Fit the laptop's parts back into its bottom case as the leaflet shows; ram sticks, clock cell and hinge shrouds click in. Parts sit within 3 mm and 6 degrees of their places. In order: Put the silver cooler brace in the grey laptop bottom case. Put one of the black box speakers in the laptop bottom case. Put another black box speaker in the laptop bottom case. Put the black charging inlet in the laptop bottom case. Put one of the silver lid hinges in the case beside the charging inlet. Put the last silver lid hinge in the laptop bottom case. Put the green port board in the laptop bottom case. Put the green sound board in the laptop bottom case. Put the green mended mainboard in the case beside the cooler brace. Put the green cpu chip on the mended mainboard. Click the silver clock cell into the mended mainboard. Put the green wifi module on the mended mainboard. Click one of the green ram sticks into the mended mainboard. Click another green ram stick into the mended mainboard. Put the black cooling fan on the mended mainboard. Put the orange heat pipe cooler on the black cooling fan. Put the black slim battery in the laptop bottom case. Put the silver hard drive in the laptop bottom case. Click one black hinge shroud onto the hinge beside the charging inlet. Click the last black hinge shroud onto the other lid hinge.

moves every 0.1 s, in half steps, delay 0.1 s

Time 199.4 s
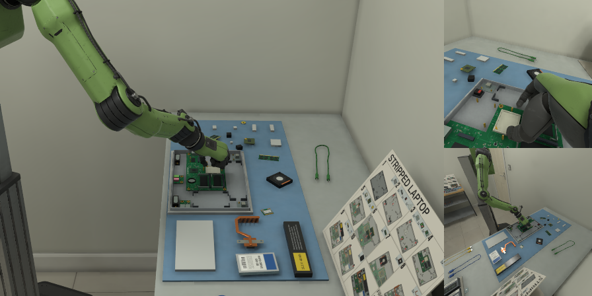C529 R504732635500591541600500499025t515519624i515575625m506543574r490540566e445650562

B548500497
B557500494
B563500492
B565500491
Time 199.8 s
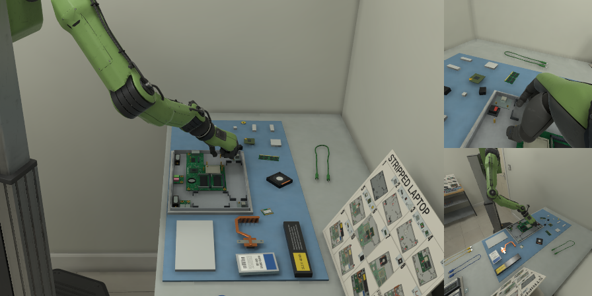C529 R512732653500591541600501498025t515519624i515575625m506543574r490540566e451650578

B565500490
B562500490
B557500491
B547500492
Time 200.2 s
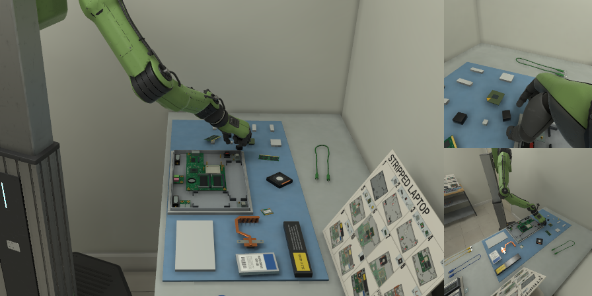C529 R523732674501591541600501495025t515519624i515575625m506543574r490540566e460650601

B537500494
B525500496
B512500498
hold
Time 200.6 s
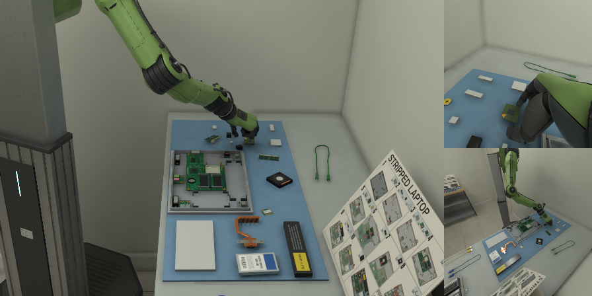C529 R529733686502591541600501494025t515519624i515575625m506543574r490540566e466650616

hold
hold
hold
hold
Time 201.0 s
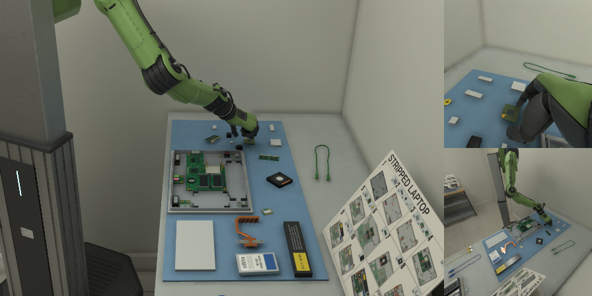C529 R529732685502591541600501494025t515519624i515575625m506543574r490540566e466650615

hold
hold
R502496502496508500500t500502500i500498500
R508496504492518502500t500504500i500495500
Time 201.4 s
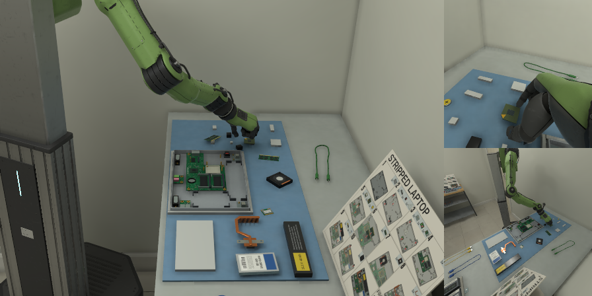C529 R529732685503592540600501491025t515519624i515575625m506543574r490540566e466651616

R510492510490528504500
R511490513488536505500t500504500i500495500
R513486511486546507500t500503500i500496500
R513484511484552509500t500503500
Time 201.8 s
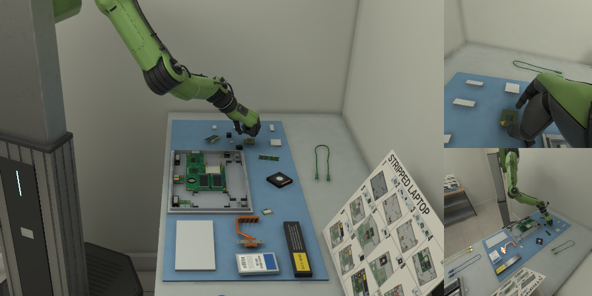C529 R532731686508594532596502471018t515523624i515570625m506543574r490540566e466653620

R510484510485554511500t500503499i500496499
R510484510485556511500t500502500i500499500
R508482508487556513500t500503499i500496499
R508478506487556511500t501508499i501491498m500500497r500500497
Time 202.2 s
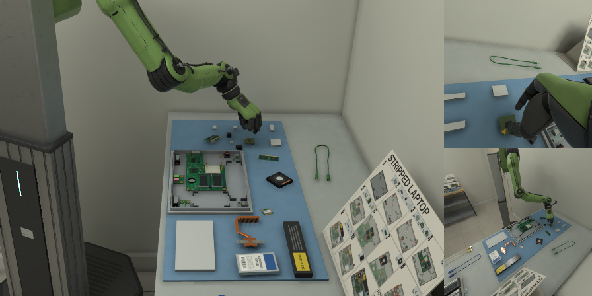C529 R534727688510598517573505431013t515527624i516566625m506543574r490540566e468658639

R504478506489558511500t500500501i500501500m500500501r500499500
R504476506489558511500t500501500i500499500m500500501r500500501
R502476504489558511500t499496501i499506501
R500472504487556511500i499503501
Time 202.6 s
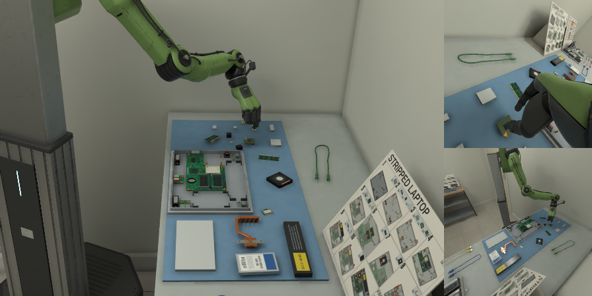C529 R535722689506600506537503407010t515529624i516564625m506543574r490540566e472656657

R498472504490554510500
R496472504490548508500
R494478502492538506500t500499500
R496482500494526504500
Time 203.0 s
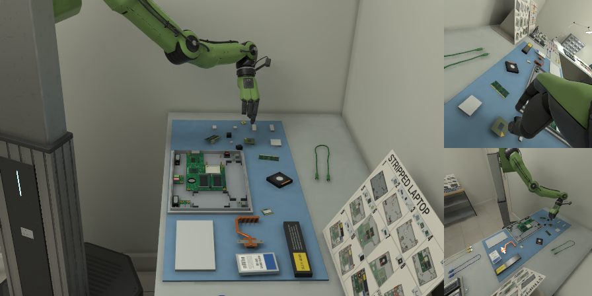C529 R534718690501600499506498400013t515527624i515567626m506543574r490540566e476651669

R496490500496514502500
hold
hold
hold
R500504500
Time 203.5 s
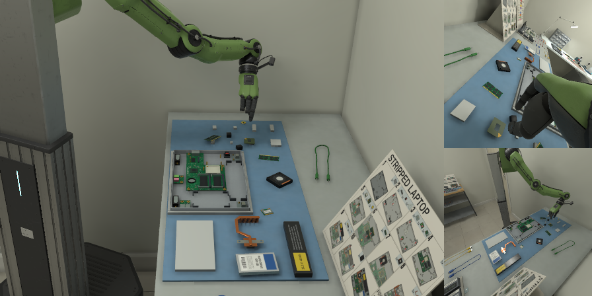C529 R533716690500600496497496400014t515526624i515567626m506543574r490540566e478647674

R500518500e500518500
R500534500e500536500
R500548500e500546500
R502552500e500544502
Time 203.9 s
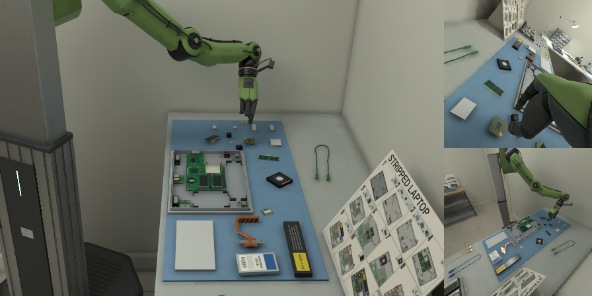C529 R533720689500600496497496400014t515526624i515567626m506543574r490540566e478651674

R502552502e500544502
R500542502e500544500
R500526502e500536496
R500510500
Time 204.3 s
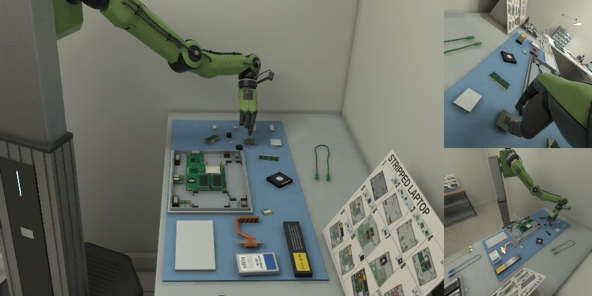C529 R533730690500600497497497400014t515526624i515567626m506543574r490540566e478661674

hold
hold
hold
hold
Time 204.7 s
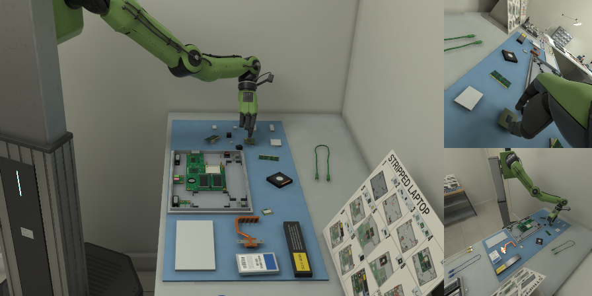C529 R533731690500600496497496400014t515526624i515567626m506543574r490540566e478663674

R502508494
R504516490500502498500
R504522492502502500500
R502524498504502500500
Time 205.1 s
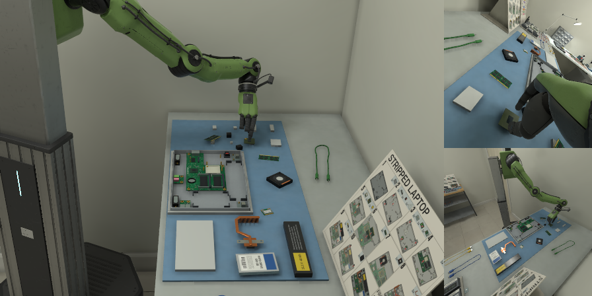C529 R534734688501600497496497400014t515526624i515567626m506543574r490540566e478662675

R500522500
R500516500502500500500
hold
hold
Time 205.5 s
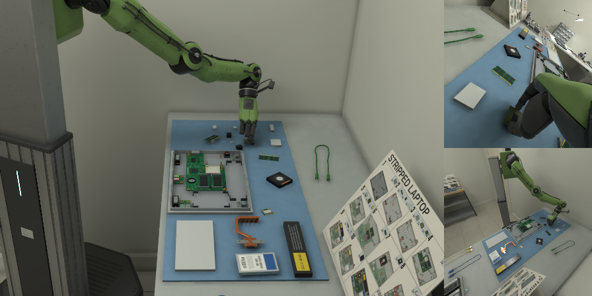C529 R534737688500600498496498400014t515527624i515567626m506543574r490540566e479662676

hold
R500504500500500500500t500504500i500499500
hold
Rt501504500
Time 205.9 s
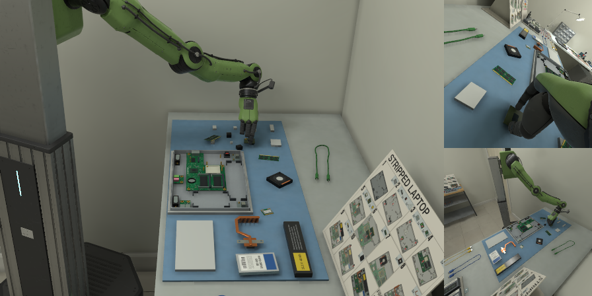C529 R534737688500600499496499400013t514528624i515568626m506543574r490540566e479661676

Rt501505500
hold
Rt501501499i500497499
Rt501506498i501492498m500500499r500500498
Rt501508498i501490498m500500497r500500497
Rr500500497
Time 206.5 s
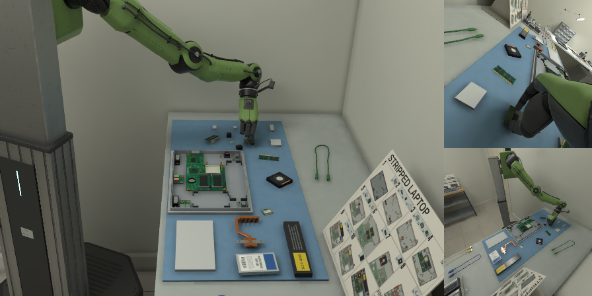C529 R534737689500600499496499400010t514530624i515565625m506543573r490540565e479661677

R498500498m500500497r500500497
R498496498498500500500m500500497r500500497
R500488498m500500497r500500497
R500480498496500500500m500500497r500500497
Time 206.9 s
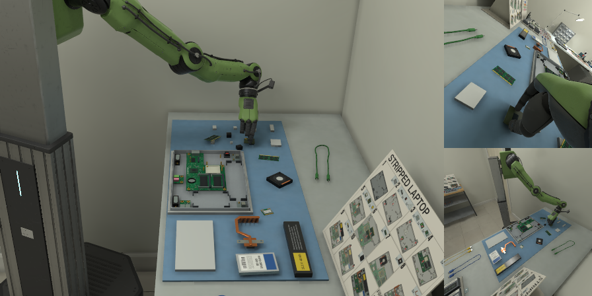C529 R534737688500600498496498400010t515530624i515565625m507544570r490540561e479662676

R498472498
R498474500496498500500m500500497r500501498
R498484500
R498494500
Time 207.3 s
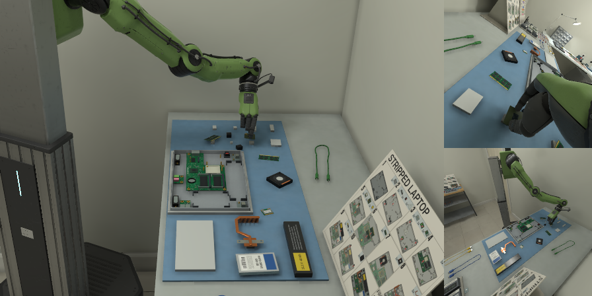C529 R534732688501600496497496400010t515530624i515565625m507544566r490541558e479663674

R500498500m500501499r500501499
hold
B499500499
B491500493
B476500481
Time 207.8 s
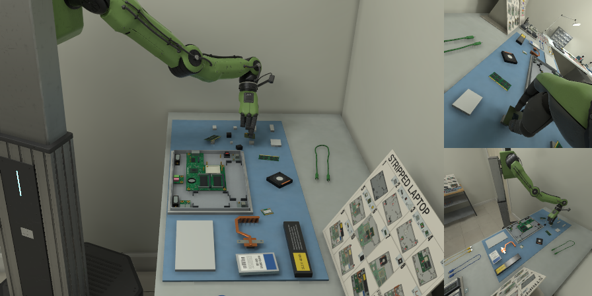C529 R534731688500600495497495400010t515530624i515565625m507544565r490542557e478663673

B460501468
R497496488 B452502460
B453502461
B462501470
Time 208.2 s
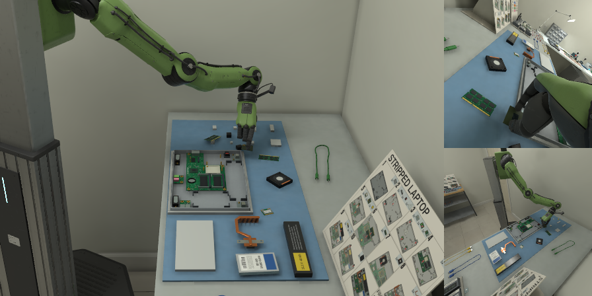C529 R530731662500600495489495401010t515530624i515565625m507544565r490542557e474663651

B477500483
R501502514
hold
hold
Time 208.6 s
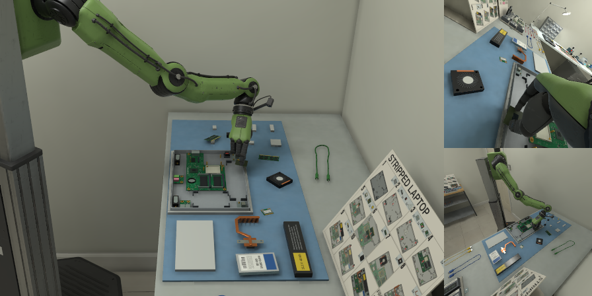C529 R526731642500600496483496402010t515530624i515565625m507545565r490542557e469663636

R498500496
hold
hold
hold
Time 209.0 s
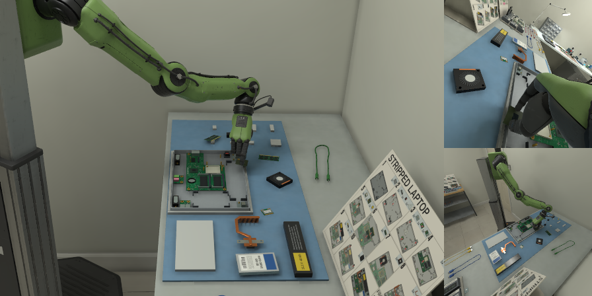C529 R526731643500600496483496402010t515530624i515565625m507545565r490542557e469663636

hold
hold
hold
hold
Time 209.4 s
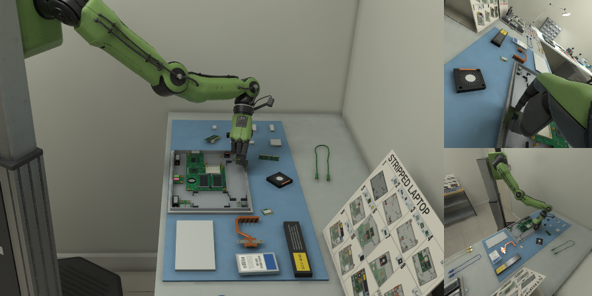C529 R526731643500600495483496402010t515530624i515565625m507545565r490542557e469663636

R500490500e500490500
R500474500e500474500
R500458500e500460500
R498448500e500456498
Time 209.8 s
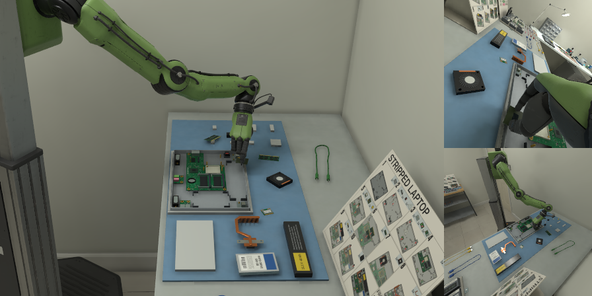C529 R526728643500600495483495402010t515530624i515565625m507545565r490542557e469658636

R498444500e500456496
R498448500e500456498
R500456500e500454500
R500470500e500456504
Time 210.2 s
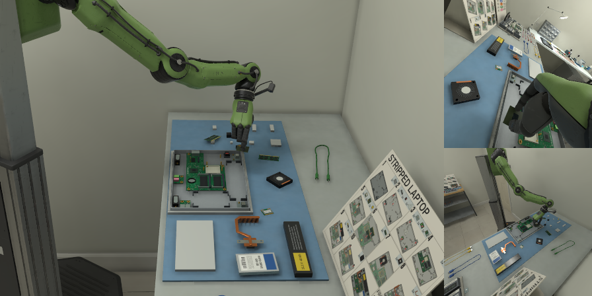C529 R526718643500600495483495402010t515530624i515565625m507545565r490542557e469651636

R498486500
hold
R500500500
hold
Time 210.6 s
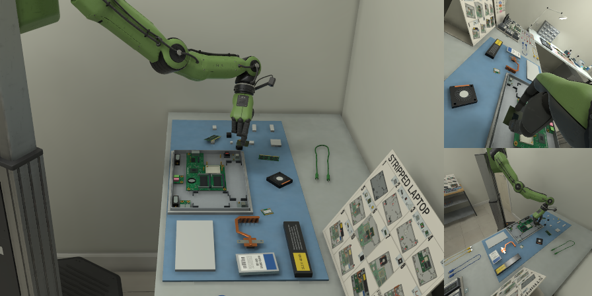C529 R526714643500600495483495402010t515530624i515565625m507545565r490542557e469645636

hold
R482514497498494500500
R464530494498488500500
R444546491498484498500
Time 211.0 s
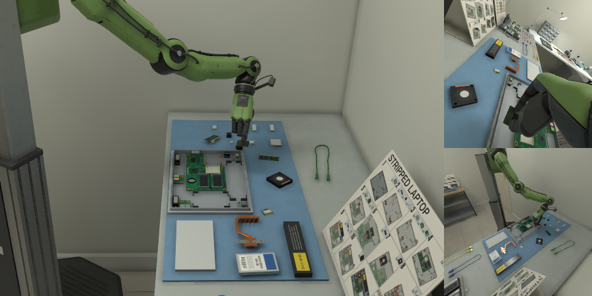C529 R525715643500600495484495401010t515530624i515565625m507545565r490542557e468647635

R434550489500482494500
R427554484502482492500
R429550485506484492500
R443538487506488492500
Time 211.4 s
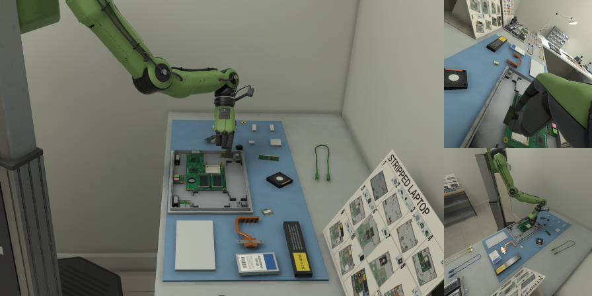C529 R510726640505600495498495400010t515530624i515565625m507545565r490542557e453660620

R460526492506492494500
R478516497504496496500
R490508500502498500500
hold
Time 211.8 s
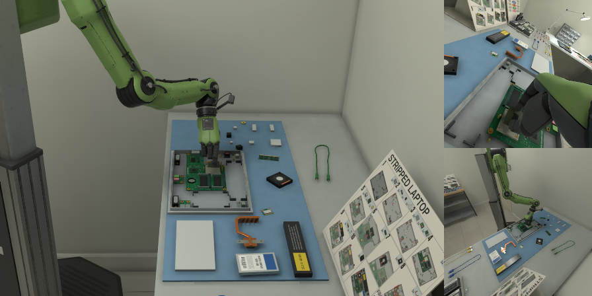C529 R503731638509600500503499400010t515530624i515565625m507545565r490542557e448662614

hold
hold
R500508500502500500500
R500514502
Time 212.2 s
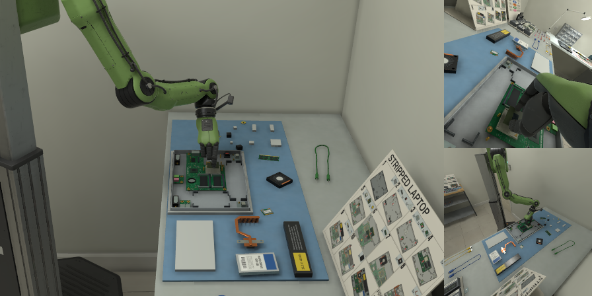C529 R503732638509600500504500400010t515530624i515565625m507545565r490542557e448662614

R500516502
R500514502502500502500
R500512500
R500508500
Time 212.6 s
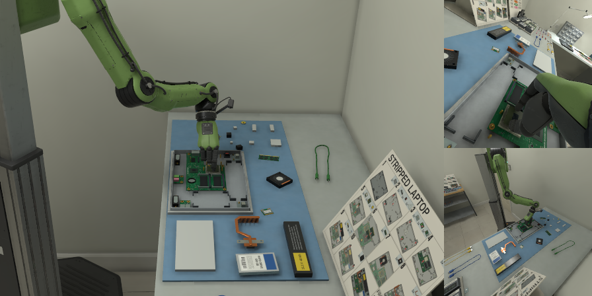C529 R503735638508600501504501400010t515530624i515565625m507545565r490542557e448662616

hold
hold
R500502500t501507498
Rt501505499i501495499m500500502r500500502
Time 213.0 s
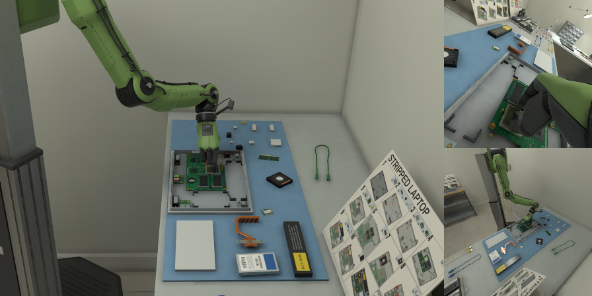C529 R503736638508600501504501400010t515530624i515565625m507545565r490542557e448662616

Rt500501499i500498499m500498504r500499505
Rt500498500i500501500m500499508r500498508
Rt500498500
Rt500498500i500502500r500499504
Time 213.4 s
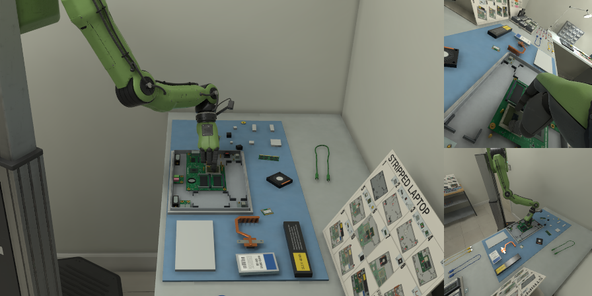C529 R503736638508600501504501400011t515528624i515565625m507543572r490540565e448662616

R500500502m499500502
R500496502
R498488500500500498500m500500501
R496482500
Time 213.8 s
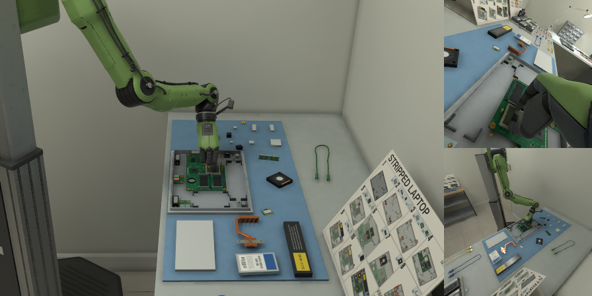C529 R503735638508600501504501400013t514527624i515567625m506543574r490540566e447662615

R494478500498500498500
R496484500
hold
Ri500499500
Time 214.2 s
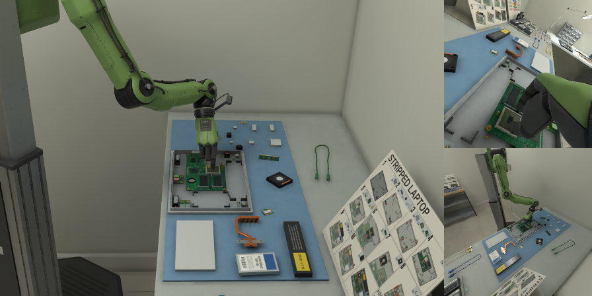C529 R502732638509600500504500400013t515527624i515566625m507543574r490540566e447662614

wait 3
Rt500499501i499502501
Rt500491502i499512502
Rt500477502i499524502
Rt501468499i500533498
Rt501470497i501526496
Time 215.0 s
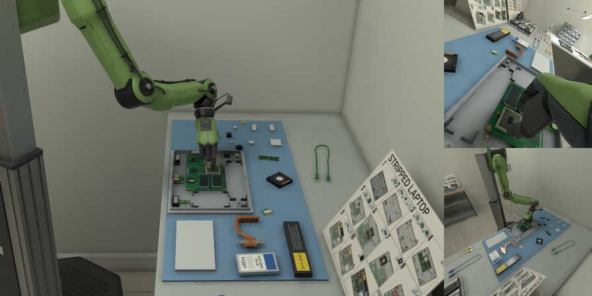C529 R502732638509600500504500400029t514517626i514579628m507543574r490540566e447662614

hold
hold
hold
Ri500501500
